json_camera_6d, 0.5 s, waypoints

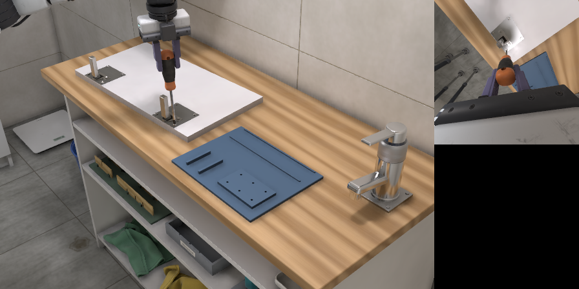R -115 -190 1304, 5 82 57, 95 -22 24, 31. Camera 778, -4 -82 -57
{"arm": {"position": [-0.115, -0.190, 1.304], "rotation": [-0.317, -0.528, 0.788, 0.947, -0.217, 0.237], "gripper": 0.031}}

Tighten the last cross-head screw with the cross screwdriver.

{"arm": {"position": [-0.119, -0.191, 1.307], "rotation": [0.763, -0.395, 0.512, 0.646, 0.414, -0.642], "gripper": 0.022}}
